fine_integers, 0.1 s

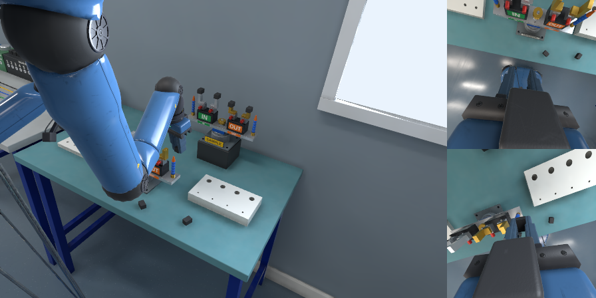R 538 -89 212, 21 -4 -98, -17 -99 0, 18. L 337 99 253, 34 2 -94, 3 -100 -1, 30. Base. Camera -179 -573 779, 77 34 -55, 46 -88 10
53825,-8904,21159,30956,-2583,3305,1830,33664,9943,25327,-30820,-424,-5439,3032,0,0,0

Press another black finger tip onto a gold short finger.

53477,-6686,22226,31115,-1696,3307,148,33661,9992,25319,-30826,-424,-5439,3032,7,5,0
